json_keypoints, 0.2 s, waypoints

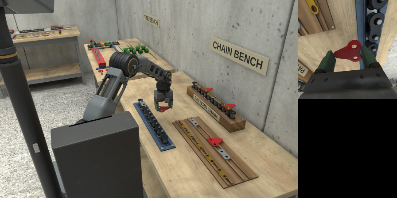R 344 -443 91, -1 -1 -100, 6 100 -1, 72. Base. Camera -707 47 770, 82 -31 -47, -38 -93 -4
{"arm": {"points": [344.8, -441.7, 210.8, 341.3, -488.2, 91.2, 346.9, -396.9, 90.5]}, "base": [0.0, 0.0, 0.000]}

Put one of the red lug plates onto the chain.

{"arm": {"points": [387.0, -413.2, 210.9, 384.5, -454.1, 91.0, 389.1, -372.8, 90.8]}}
